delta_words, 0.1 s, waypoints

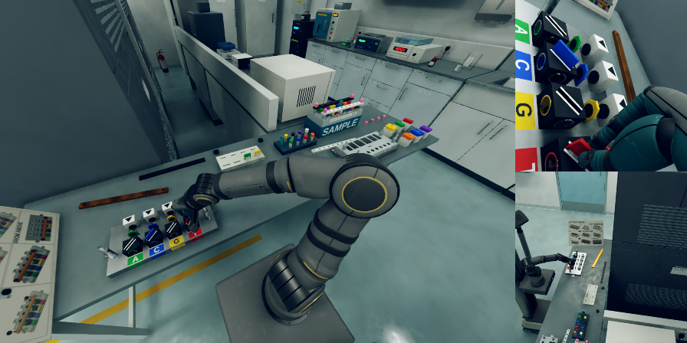R -228 507 284, -3 100 3, -94 -4 33, 0, tips 13 31 105, 14 42 105, 5 37 55. Base. Camera 584, 0 72 70, 100 0 0

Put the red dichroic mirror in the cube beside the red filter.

R down 5t501511496i501495498m500500500 B500499500
